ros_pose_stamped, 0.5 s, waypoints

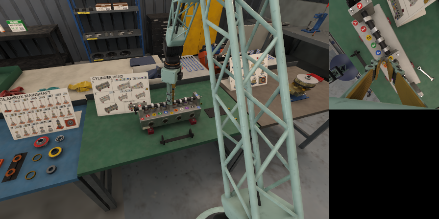R 761 -55 1013, 0 0 -100, 78 -62 0, 24. Base. Head -16 43. Camera 60 187 1621, 70 -20 -68, -27 -96 0
pose: {position: {x: 0.7612, y: -0.0554, z: 1.0129}, orientation: {x: -0.901, y: -0.435, z: 0.001, w: 0.000}}
gripper: {position: 0.0241}
base: {forward: 0.0000, left: 0.0000, turn_left: 0.000}
head: {pan: -0.279, tilt: 0.753}

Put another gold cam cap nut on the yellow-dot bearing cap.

pose: {position: {x: 0.7830, y: -0.1131, z: 1.0462}, orientation: {x: -0.825, y: -0.565, z: 0.002, w: 0.001}}
base: {forward: 0.0000, left: 0.0001, turn_left: 0.000}
